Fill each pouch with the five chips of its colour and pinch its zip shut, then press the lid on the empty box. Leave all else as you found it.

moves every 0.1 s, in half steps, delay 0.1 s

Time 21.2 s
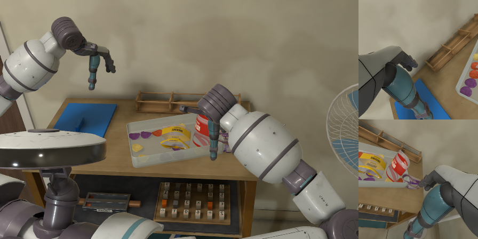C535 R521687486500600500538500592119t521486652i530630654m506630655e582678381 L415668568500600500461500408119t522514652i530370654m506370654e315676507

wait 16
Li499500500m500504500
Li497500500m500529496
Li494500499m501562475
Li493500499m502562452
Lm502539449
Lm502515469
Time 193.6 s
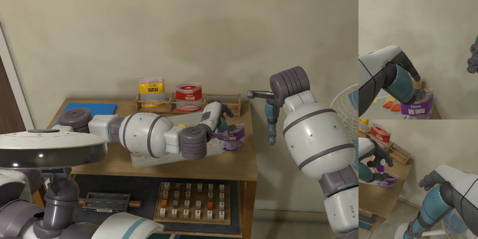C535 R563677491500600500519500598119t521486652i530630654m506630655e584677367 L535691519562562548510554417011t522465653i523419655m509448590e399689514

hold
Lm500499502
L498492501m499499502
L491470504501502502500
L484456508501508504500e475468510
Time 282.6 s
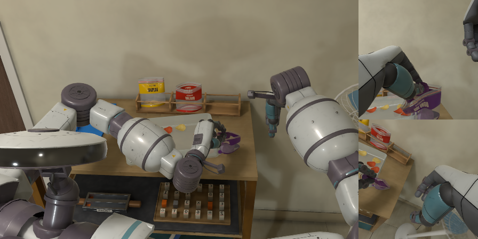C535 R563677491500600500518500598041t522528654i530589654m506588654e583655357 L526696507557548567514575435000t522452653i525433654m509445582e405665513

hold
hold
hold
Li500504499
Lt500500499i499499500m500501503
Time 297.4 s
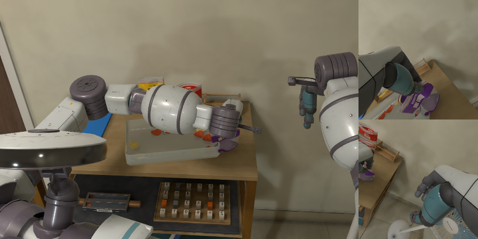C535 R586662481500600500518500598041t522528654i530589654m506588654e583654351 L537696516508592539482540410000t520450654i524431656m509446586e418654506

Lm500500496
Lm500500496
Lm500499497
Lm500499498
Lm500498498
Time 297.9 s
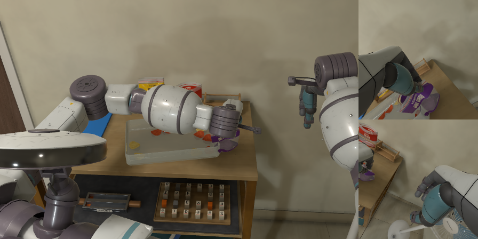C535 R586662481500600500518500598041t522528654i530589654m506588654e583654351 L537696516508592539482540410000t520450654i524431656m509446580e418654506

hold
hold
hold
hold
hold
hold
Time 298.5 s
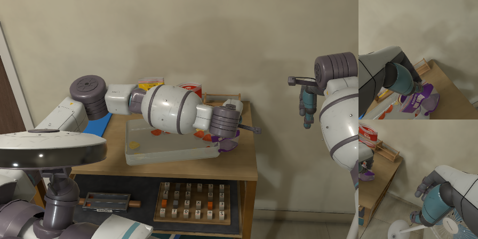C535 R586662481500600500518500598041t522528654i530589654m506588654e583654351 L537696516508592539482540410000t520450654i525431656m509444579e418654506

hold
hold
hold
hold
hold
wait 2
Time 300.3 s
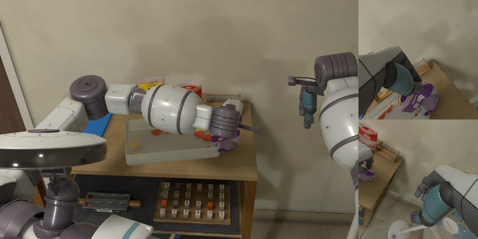C535 R586662481500600500518500598041t522528654i530589654m506588654e583654351 L537696516508592539482540410000t520450654i525431656m509444579e418654506

hold
hold
hold
hold
hold
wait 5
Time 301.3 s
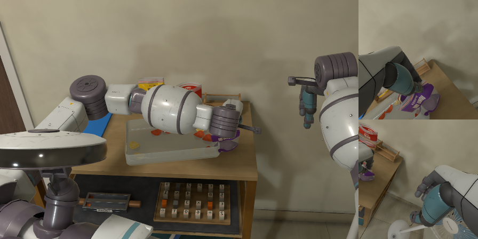C535 R586662481500600500518500598041t522528654i530589654m506588654e583654351 L537696516508592539482540410000t520450654i525431656m509444579e418654506

hold
hold
hold
hold
hold
hold
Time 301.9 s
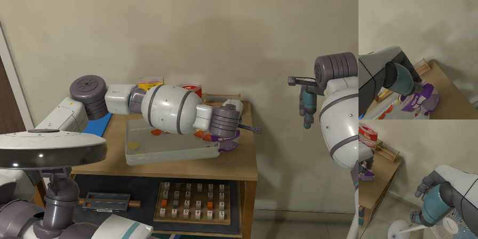C535 R586662481500600500518500598041t522528654i530589654m506588654e583654351 L537696516508592539482540410000t520450654i525431656m509444579e418654506

hold
hold
hold
hold
hold
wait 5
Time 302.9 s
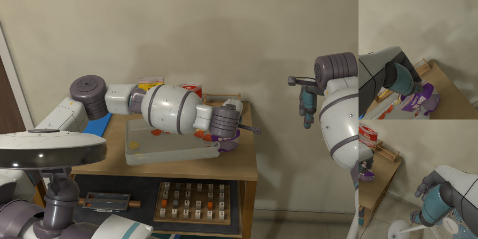C535 R586662481500600500518500598041t522528654i530589654m506588654e583654351 L537696516508592539482540410000t519450654i525431656m509444579e418654506

hold
hold
hold
hold
hold
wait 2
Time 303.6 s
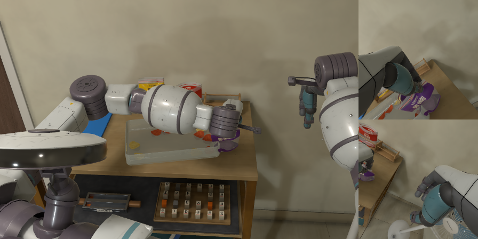C535 R586662481500600500518500598041t522528654i530589654m506588654e583654351 L537696516508592539482540410000t519450654i525431656m509444579e418654506

hold
hold
hold
hold
hold
hold
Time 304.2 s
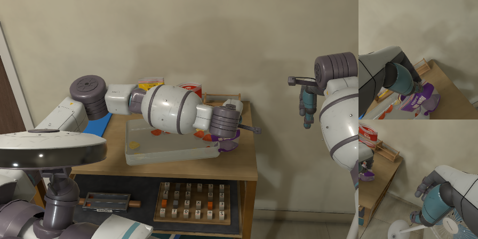C535 R586662481500600500518500598041t522528654i530589654m506588654e583654351 L537696516508592539482540410000t519450654i525431656m509444579e418654506

hold
hold
hold
hold
hold
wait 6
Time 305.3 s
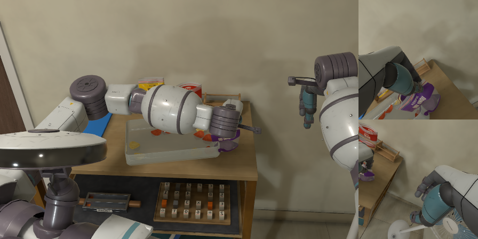C535 R586662481500600500518500598041t522528654i530589654m506588654e583654351 L537696516508592539482540410000t519450654i525431656m509444579e418654506

hold
hold
hold
hold
hold
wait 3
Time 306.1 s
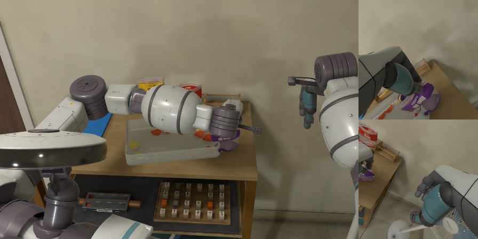C535 R586662481500600500518500598041t522528654i530589654m506588654e583654351 L537696516508592539482540410000t519450654i525431656m509444579e418654506

hold
hold
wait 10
Lt504488496i502512496m500500501
Lt503497498i500504498m500501505
Lt503508499i499493499m500502510
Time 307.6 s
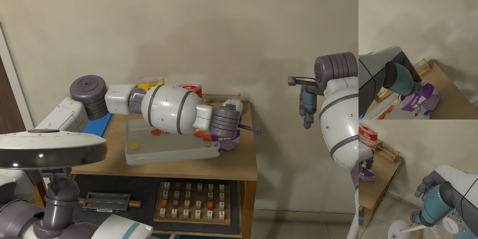C535 R586662481500600500518500598041t522528654i530589654m506588654e583654351 L537696516508592539482540410000t519451654i525431656m509445580e418654506

Lt502512499i498489499m500500508
Lt502513499i499489499m499499508
Lt500507500i499494500m500500503
Lm500500503
Lm500500502
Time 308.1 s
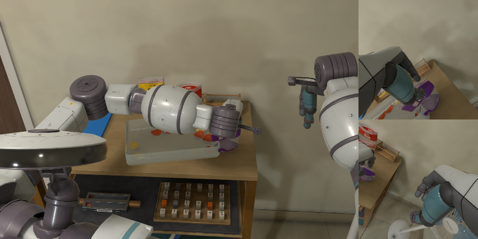C535 R586662481500600500518500598041t522528654i530589654m506588654e583654351 L537696516508592539482540410010t522463653i523421655m509445591e418654506

Lm500500502
hold
hold
hold
L493500504498500500500
L478502515494500501500
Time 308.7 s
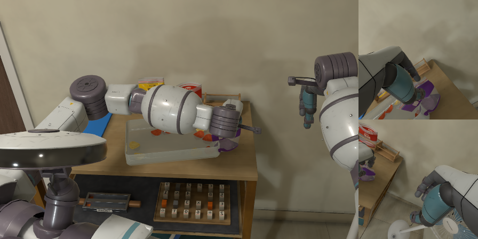C535 R586662481500600500518500598041t522528654i530589654m506588654e583654351 L537696517508592539482540410010t521463653i523420655m509445593e417654507

L473502518491500502500
L483502512
L496500501498500500500
hold
hold
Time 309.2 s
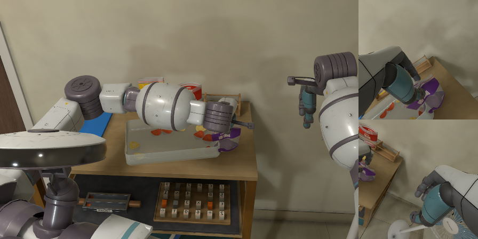C535 R586662482500600500518500598041t522528654i530589654m506588654e583654351 L533697519507593535482536409010t521463653i523420655m509445593e413656509

hold
L500500502
hold
hold
hold
hold
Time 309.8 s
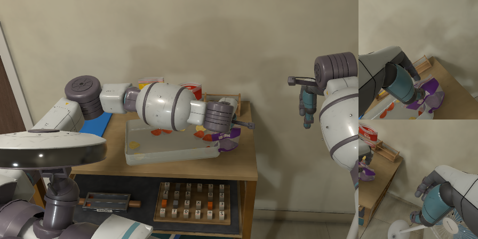C535 R586662482500600500518500598041t522528654i530589654m506588654e583654351 L533697519507593535482536409010t521463653i523420655m509445593e413656509

hold
hold
hold
hold
hold
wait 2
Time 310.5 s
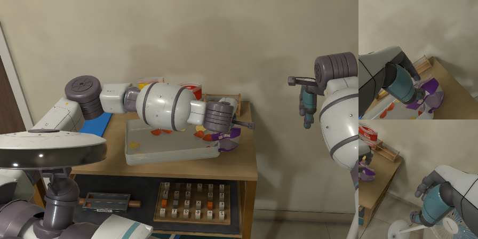C535 R586662481500600500518500598041t522528654i530589654m506588654e583654351 L533697519507593535482536409010t521463653i523420655m509445593e413656509

hold
hold
hold
hold
hold
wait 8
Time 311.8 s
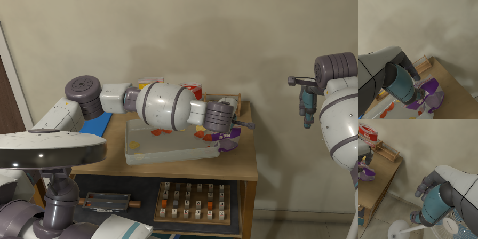C535 R586662481500600500518500598041t522528654i530589654m506588654e583654351 L533697519507593535482536409010t521463653i523420655m509445593e413656509

hold
hold
hold
hold
hold
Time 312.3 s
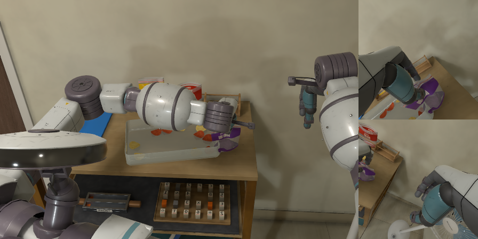C535 R586662481500600500518500598041t522528654i530589654m506588654e583654351 L533697519507593535482536409010t521463653i523420655m509445593e413656509

hold
hold
hold
hold
hold
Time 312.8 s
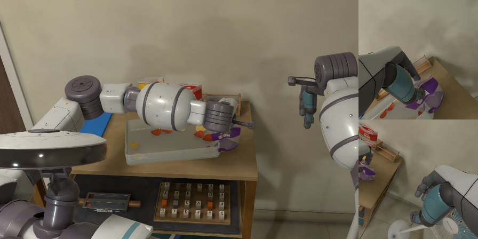C535 R586662481500600500518500598041t522528654i530589654m506588654e583654351 L533697519507593535482536409010t521463653i523420655m509445593e413656509

hold
hold
hold
Lt500497500i500503500
Lt500495500i501505500
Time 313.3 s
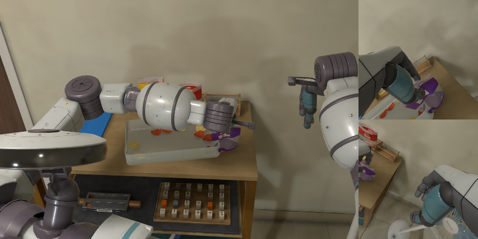C535 R586662481500600500518500598041t522528654i530589654m506588654e583654351 L533697519507593535482536409010t521463653i523420655m509445593e413656509

Lt500495500
Lt500495500i501505500
Lt500496500i500505500
Lt500496500i500505500
Lt500495500i501505500
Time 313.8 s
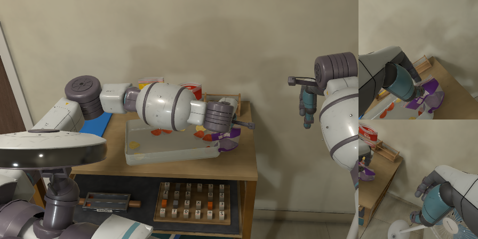C535 R586662481500600500518500598041t522528654i530589654m506588654e583654351 L533697519507593535482536409000t522457653i524427655m509445593e413656509

Lt500495500i501505500
Lt500495500i501505500
Lt500495500i501506500
Lt500493499i501507498
Lt500495499i500504499
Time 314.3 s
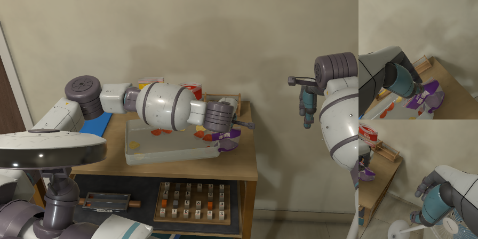C535 R586662481500600500518500598041t522528654i530589654m506588654e583654351 L533696519507593535482536409000t522453654i525432656m509445593e413656509

Lt500489497i501508497m500500499
Lt501485496i502511497m500501496
Lt501484495i502514495
Lm500500496
Lm500500496
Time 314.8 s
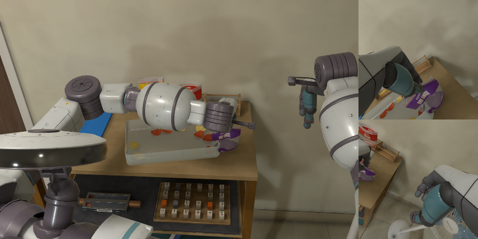C535 R586662482500600500518500598041t522528654i530589654m506588654e583654351 L533696519507593535482536409000t521452655i525432656m509446590e413656509

Lm500500496
Lm500500496
Lm500500496
Lm500500496
Lm500500496
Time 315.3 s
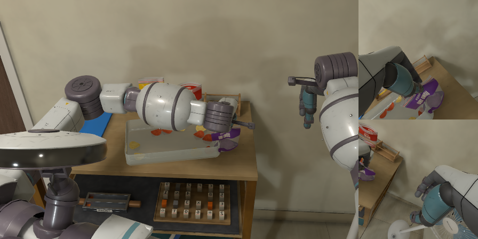C535 R586662481500600500518500598041t522528654i530589654m506588654e583654351 L533697519507593535482536409000t521451654i524431656m509446583e413656509

Lt502486496m500499497
Lt502488496i502514496m500499499
Lt501496498i501505498m500500504
Lt501508499i499493499m500500507
Lt501512499i499487499m500500507
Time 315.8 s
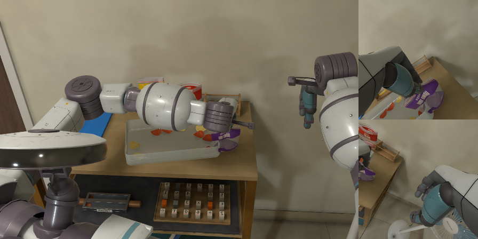C535 R586662481500600500518500598041t522528654i530589654m506588654e583654351 L533697519507593535482536409000t520453654i525433656m509445581e413656509

Lt501512499i498484499m500500508
Li499491500m500500506
Lt500502500m500501504
Lm500500502
hold
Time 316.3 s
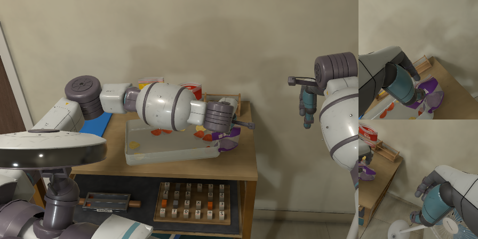C535 R586662482500600500518500598041t522528654i530589654m506588654e583654351 L533697519507593535482536409013t521465653i523419655m509446592e413656509

hold
hold
hold
hold
hold
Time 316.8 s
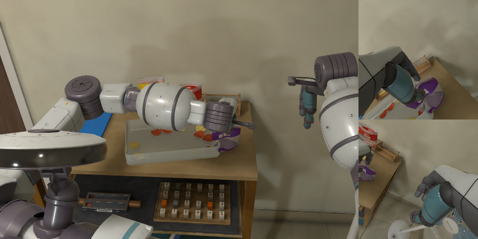C535 R586662482500600500518500598041t522528654i530589654m506588654e583654351 L533697519507593535482536409012t521465653i523419655m509446592e413656509

L494500501498498501500
L480502505494492501500e493496502
L473504508492488500500
L482502506
hold
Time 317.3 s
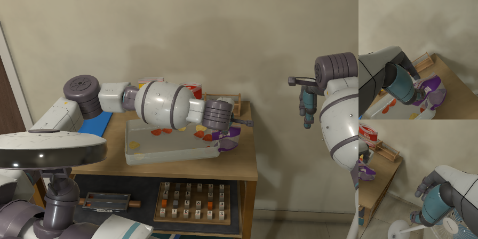C535 R586662481500600500518500598041t522528654i530589654m506588654e583654351 L530697520505595532486533406012t521465653i523419655m509446592e412655509

hold
L500502498
hold
hold
hold
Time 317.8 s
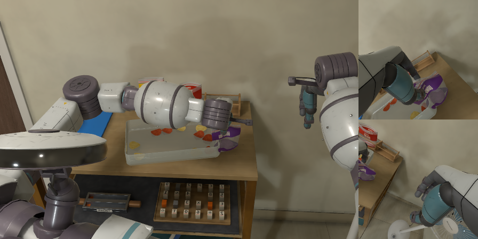C535 R586662481500600500518500598041t522528654i530589654m506588654e583654351 L529697520505595532487532406012t521465653i523419655m509446592e411656509

hold
hold
hold
hold
hold
hold
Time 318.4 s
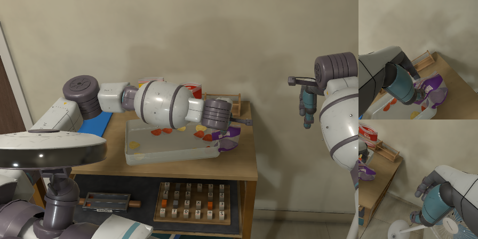C535 R586662481500600500518500598041t522528654i530589654m506588654e583654351 L529697520505595532487532406012t521465653i523419655m509446592e411656509

hold
hold
hold
hold
hold
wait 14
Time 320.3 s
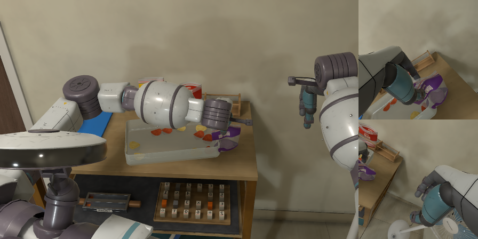C535 R586662481500600500518500598041t522528654i530589654m506588654e583654351 L529697520505595532487532406012t521465653i523419655m509446592e411656509

hold
hold
hold
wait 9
Lt500497500i500504500
Lt500495500i501506500
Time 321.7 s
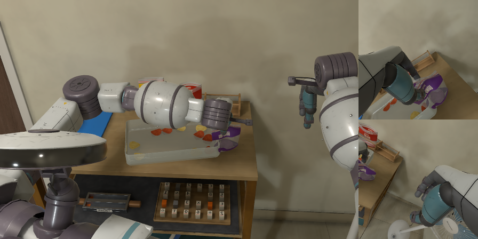C535 R586662481500600500518500598041t522528654i530589654m506588654e583654351 L529697520505595532487532406012t521465653i523419655m509446592e411656509

Lt500495500i501506500
Lt500495500i501506500
Lt500496500i501506500
Lt500496500i501506500
Lt500495500i501506500
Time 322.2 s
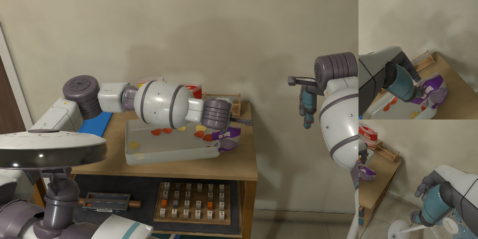C535 R586662482500600500518500598041t522528654i530589654m506588654e583654351 L529697520505595532487532406001t522458653i524427655m509445593e411656509

Lt500495500i501506500
Lt500495500i501506499
Lt500495500i501507499
Lt500493499
Lt500495498i500506498
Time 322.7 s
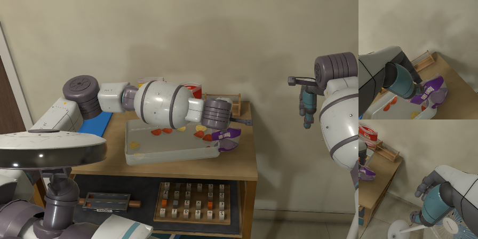C535 R586662481500600500518500598041t522528654i530589654m506588654e583654351 L529697520505595532487532406000t521454654i525432656m509445593e411656509

Lt501489497i501511497m500500498
Lt501485495i502514495m500501496
hold
Lm500500496
Lt501486496m500500496
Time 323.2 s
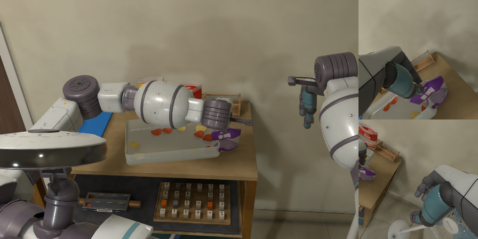C535 R586662481500600500518500598041t522528654i530589654m506588654e583654351 L529697520505595532487532406000t521453654i525433656m509446589e411656509

Lm500500496
Lm500500496
Lm500500496
Lm500500496
hold
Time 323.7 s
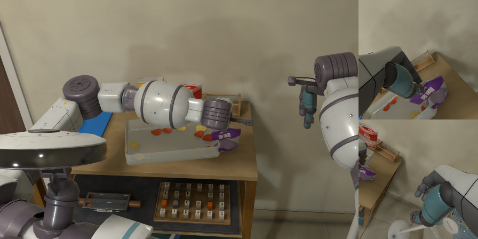C535 R586662481500600500518500598041t522528654i530589654m506588654e583654351 L529697520505595532487532406000t521453654i525433656m509446582e411656509

Lm500499498
hold
Lt501493497i501508497m500500502
Lt500504499i499495500m500500507
Lt500512499i498487499m500499510
Lt500513500i498484500m500500508
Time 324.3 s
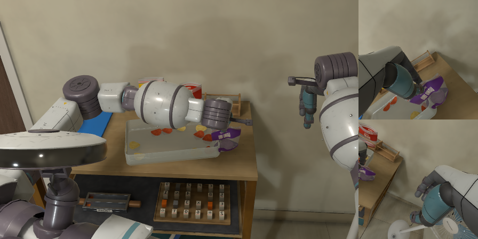C535 R586662481500600500518500598041t522528654i530589654m506588654e583654351 L529697520505595532487532406000t521454653i525432655m509446583e411656509

Lt500509500i499489499m500500507
Li499496500m500500503
hold
hold
hold
L500498500
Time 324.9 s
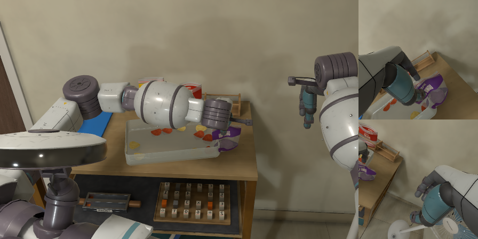C535 R586662481500600500518500598041t522528654i530589654m506588654e583654351 L529697520505595532487532406014t521466653i523418655m509445592e411656509

hold
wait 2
L498502501500498500500
L487504503502488500500
L476506505504478501500
L483506504504484501500
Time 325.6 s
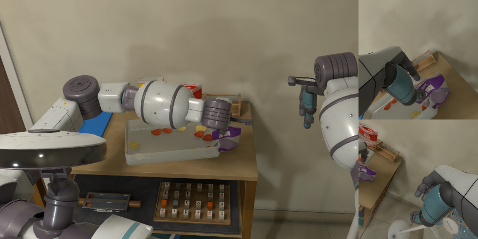C535 R586662482500600500518500598041t522528654i530589654m506588654e583654351 L528697520504595532490533406014t521466653i523418655m509445592e412656509

hold
hold
hold
hold
hold
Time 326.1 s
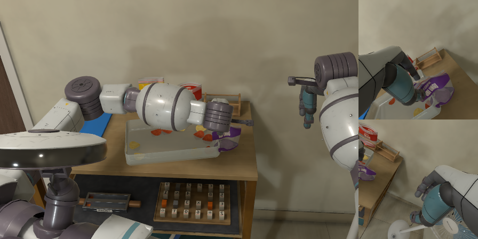C535 R586662482500600500518500598041t522528654i530589654m506588654e583654351 L525698521501594534497534406014t521466653i523418655m509445592e413656509

Lt500496500i501504500
Lt500494500i501506500
Li501506500
Lt500496500i501506500
Lt500496500i501506500
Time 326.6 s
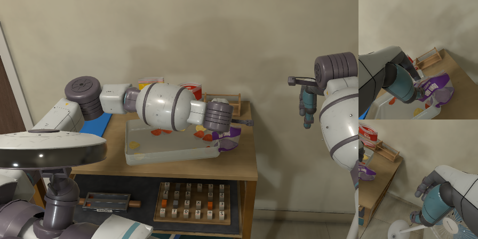C535 R586662482500600500518500598041t522528654i530589654m506588654e583654351 L525698521501594534497534406006t522460653i524424655m509445592e413656509

Lt500496500i501506500
Lt499496500i500506500
Lt499496500i500506500
Lt500496500i501506499
Lt500495500i501507499
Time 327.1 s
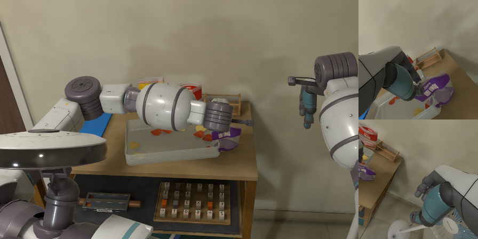C535 R586662481500600500518500598041t522528654i530589654m506588654e583654351 L525698521501594534497534406000t521455653i525432656m509445592e413656509

Lt500494500
Lt500497499i500503499
Lt501493498i501508498m500501499
Lt501489496i502513496m500501496
Lt501487496i502514496
